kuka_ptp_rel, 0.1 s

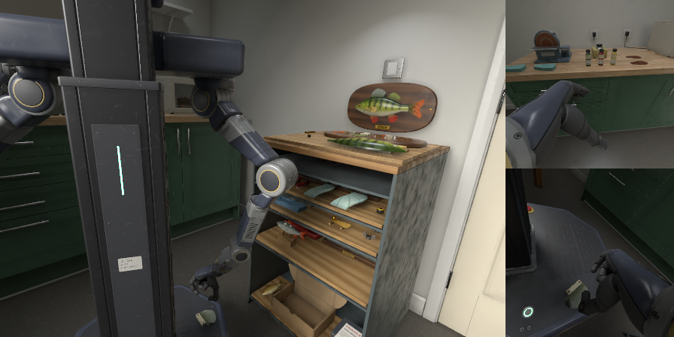R joints -43 -46 2 66 -44 23 42, 41 -168 342, -14 13 -98, 64 77 1, 26, tips 16 16 108, 17 71 108, 7 43 74, -10 40 66, -22 39 60. L joints 81 54 -34 135 61 -98 62, 399 319 962, 51 -39 -76, -77 -61 -21, 96, tips 15 12 123, 21 -106 124, 4 -106 125, -13 -107 122, -28 -104 102. Torso joints 391. Base. Camera -683 -112 1010, 92 -28 -26, -28 -96 4

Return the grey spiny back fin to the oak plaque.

R: PTP_REL {A1 -2.60, A2 0.58, A3 -0.07, A4 -0.22, A5 -1.29, A6 -0.53, A7 -0.34}
R: GRIP(15.1)
R: SET_thumb({thumb_x 0.1, thumb_y 1.4, thumb_z 0.4})
R: SET_index({index_x 0.3, index_y -2.4, index_z -0.2})
